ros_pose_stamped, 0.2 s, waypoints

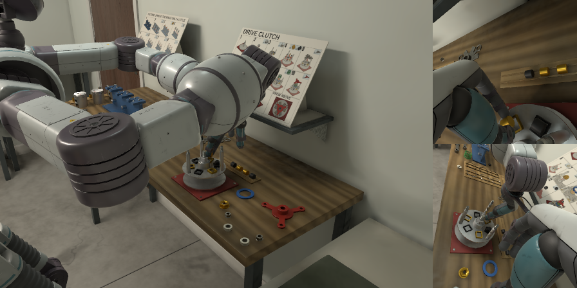R 559 -452 277, 0 0 -100, 49 87 0, 54, tips 22 21 153, 34 95 155, 9 95 154. L 646 -198 102, -34 6 -94, -79 -56 25, 4, tips 21 -41 153, 24 -75 154, 9 -56 78. Base. Camera -64 -1185 702, 54 73 -42, 80 -60 0
right_pose: {position: {x: 0.5591, y: -0.4522, z: 0.2770}, orientation: {x: 0.255, y: 0.967, z: -0.001, w: 0.001}}
right_gripper: {position: 0.0540}
right_thumb: {thumb_x: 0.0216, thumb_y: 0.0205, thumb_z: 0.1532}
right_index: {index_x: 0.0335, index_y: 0.0950, index_z: 0.1546}
right_middle: {middle_x: 0.0086, middle_y: 0.0947, middle_z: 0.1544}
left_pose: {position: {x: 0.6459, y: -0.1980, z: 0.1018}, orientation: {x: 0.867, y: -0.467, z: -0.163, w: 0.056}}
left_gripper: {position: 0.0042}
left_thumb: {thumb_x: 0.0208, thumb_y: -0.0407, thumb_z: 0.1528}
left_index: {index_x: 0.0239, index_y: -0.0751, index_z: 0.1543}
left_middle: {middle_x: 0.0090, middle_y: -0.0556, middle_z: 0.0781}
base: {forward: 0.0000, left: 0.0000, turn_left: 0.000}

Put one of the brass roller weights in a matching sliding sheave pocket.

right_pose: {position: {x: 0.5590, y: -0.4526, z: 0.2768}, orientation: {x: 0.255, y: 0.967, z: 0.000, w: 0.001}}
right_gripper: {position: 0.0545}
right_thumb: {thumb_x: 0.0216, thumb_y: 0.0206, thumb_z: 0.1532}
right_index: {index_x: 0.0333, index_y: 0.0952, index_z: 0.1546}
right_middle: {middle_x: 0.0085, middle_y: 0.0946, middle_z: 0.1543}
left_pose: {position: {x: 0.6452, y: -0.1987, z: 0.0918}, orientation: {x: 0.867, y: -0.466, z: -0.168, w: 0.055}}
left_gripper: {position: 0.0000}
left_thumb: {thumb_x: 0.0215, thumb_y: -0.0486, thumb_z: 0.1508}
left_index: {index_x: 0.0250, index_y: -0.0673, index_z: 0.1520}
left_middle: {middle_x: 0.0090, middle_y: -0.0556, middle_z: 0.0780}
